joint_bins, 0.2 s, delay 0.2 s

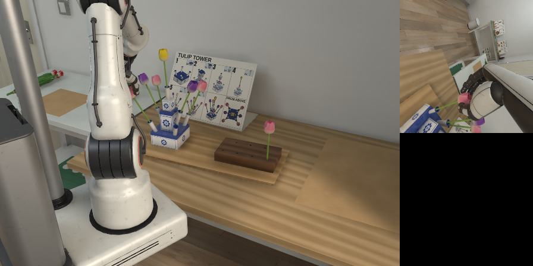R joints -54 10 113 36 34 -129, 368 523 265, 50 20 -84, -60 79 -16, 26, tips 21 41 177, 34 87 178, 8 90 179, -14 61 79, -31 59 72. Torso joints 581. Base. Camera -253 -751 850, 52 70 -49, 79 -61 -2

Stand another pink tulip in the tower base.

126 131 130 129 120 130 21 128 129 128 128 128 128 128 128 128 128 128 128 128 128 128 128 128 128 128
